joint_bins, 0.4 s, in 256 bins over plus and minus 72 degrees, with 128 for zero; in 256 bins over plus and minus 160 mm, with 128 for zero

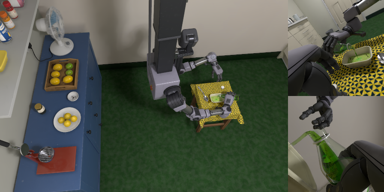R joints 28 1 56 96 -53 -115, 659 -52 524, 64 53 -56, 16 62 77, 26, tips 15 22 123, 22 62 123, 5 63 125, -13 73 121, -35 78 110. L joints 30 2 82 50 -92 -55, 578 128 570, 0 -26 -97, -38 90 -24, 50, tips 15 -14 125, 23 -79 126, 5 -79 125, -11 -40 66, -27 -38 59. Torso joints 145. Base. Camera -301 -901 2291, 9 49 -87, 98 -20 -1

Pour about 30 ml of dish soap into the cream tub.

128 128 130 123 129 141 29 128 128 128 128 128 128 128 128 128 128 128 128 128 128 128 128 128 128 128 128 128 132 128 128 128 128 128 128 128 128 128 128 128 128 128 128 128 128 128 128 128
